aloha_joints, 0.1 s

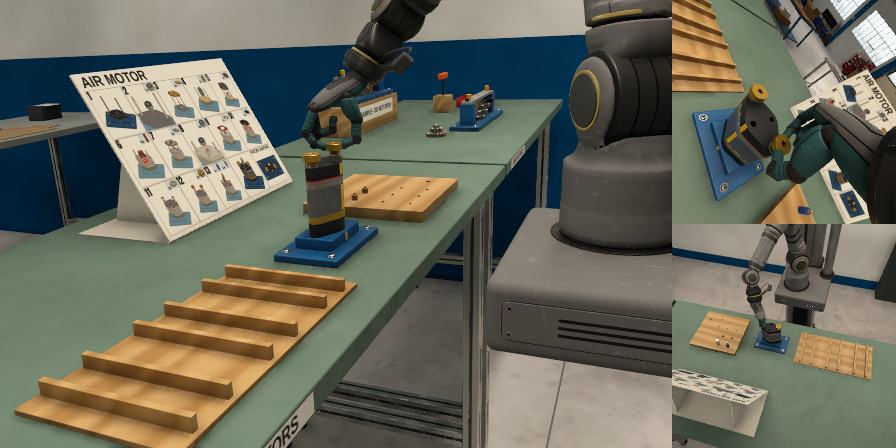R joints 58 8 37 118 40 38 -81, 456 -68 133, 0 0 -100, 87 50 -1, 11, tips 14 22 91, 15 54 92, 6 36 55. Torso joints 561. Base. Camera 50 783 306, 41 -86 -29, -91 -42 -5
[1.007, 0.143, 0.642, 2.067, 0.695, 0.664, -1.406, 0.13, 0.014, 0.022, 0.091, 0.015, 0.054, 0.092, 0.006, 0.036, 0.055, 0.561, 0.000, 0.000, 0.000]

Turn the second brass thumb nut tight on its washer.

[0.935, -0.015, 0.650, 2.218, 0.565, 0.368, -0.788, 0.00, 0.015, 0.031, 0.087, 0.016, 0.044, 0.087, 0.006, 0.036, 0.054, 0.561, 0.000, 0.000, 0.000]
